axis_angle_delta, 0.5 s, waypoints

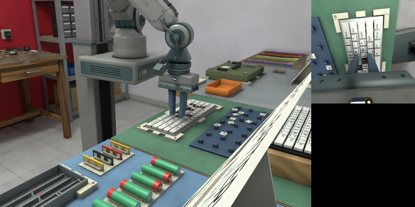R 420 -291 37, 1 0 -100, -99 12 -1, 23. Base. Camera 712 -972 324, -45 83 -33, 88 48 1

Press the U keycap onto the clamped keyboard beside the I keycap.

position: 12.8 -2.1 0.6; rotation: 0.71 0.52 0.47 0.1; gripper: 2.4
base: 0.0 0.0 0.0
